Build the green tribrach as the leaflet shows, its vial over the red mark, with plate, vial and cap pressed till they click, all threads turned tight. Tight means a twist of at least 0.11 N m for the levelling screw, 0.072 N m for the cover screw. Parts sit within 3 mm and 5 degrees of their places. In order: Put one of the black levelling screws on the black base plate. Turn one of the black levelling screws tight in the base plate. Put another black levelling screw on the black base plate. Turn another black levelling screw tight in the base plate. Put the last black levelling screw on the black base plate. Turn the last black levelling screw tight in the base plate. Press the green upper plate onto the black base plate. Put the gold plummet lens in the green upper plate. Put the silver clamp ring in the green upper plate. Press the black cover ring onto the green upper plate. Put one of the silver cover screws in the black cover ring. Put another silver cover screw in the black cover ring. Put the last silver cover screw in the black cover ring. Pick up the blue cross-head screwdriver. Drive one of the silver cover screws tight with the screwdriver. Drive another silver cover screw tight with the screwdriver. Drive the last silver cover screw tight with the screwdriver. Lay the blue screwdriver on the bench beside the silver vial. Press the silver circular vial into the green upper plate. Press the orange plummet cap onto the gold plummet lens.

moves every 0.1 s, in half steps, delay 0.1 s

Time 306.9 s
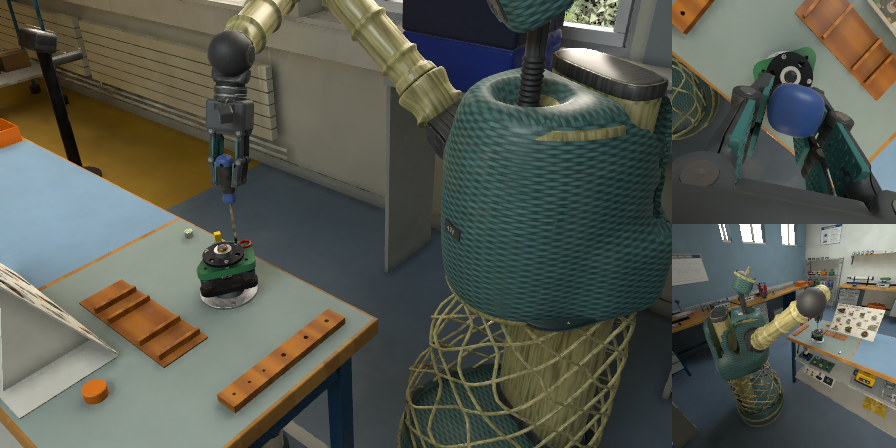C532 R441638516486595472409498541030e492556641

R509506495501594496500e571406414
R509506493501596496500e574408394
R508506491501598496500e575414376
R506506489501600496500e573424364
R502506488501602496500e568438355
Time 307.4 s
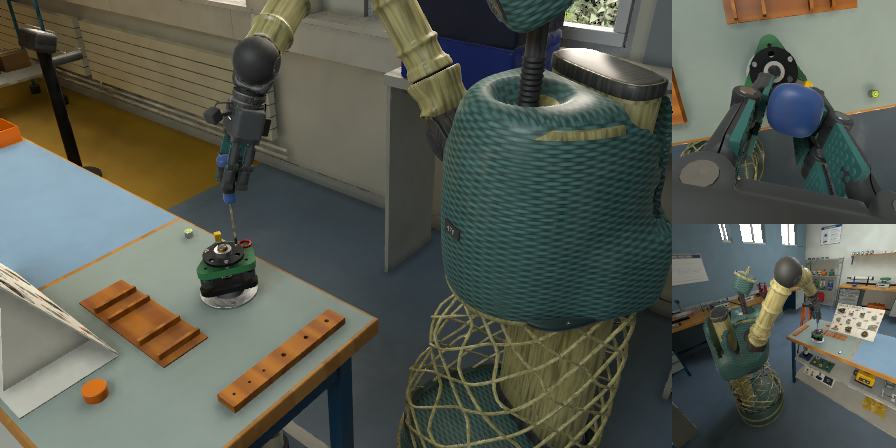C532 R443638515470595490467500595030e509535620

R498506488501602496500e558456353
R498506488500606498500e550470356
R496506489500612500500e541484359
R493504493500602500500e530494375
R495504495500580502500e517502406
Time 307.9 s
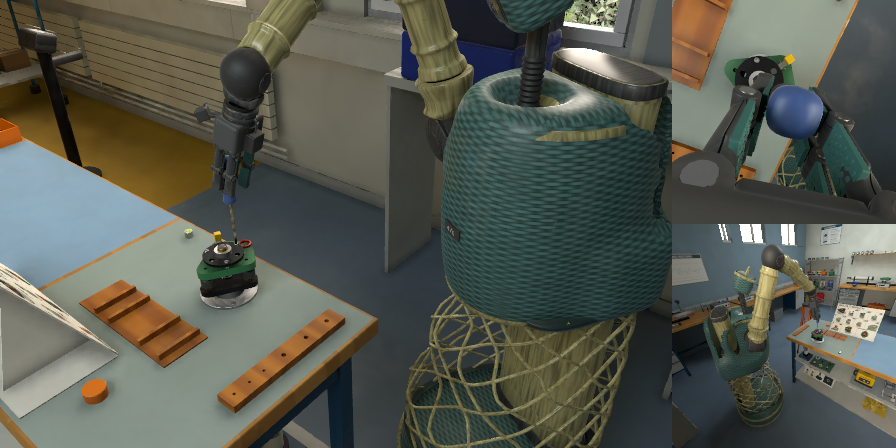C532 R442638512480596521569499572030e525524575

R496500499500552502500
R500490502500516502500
R502482502500486502500
R506484503502462502500
R506492503502438500500e488498571
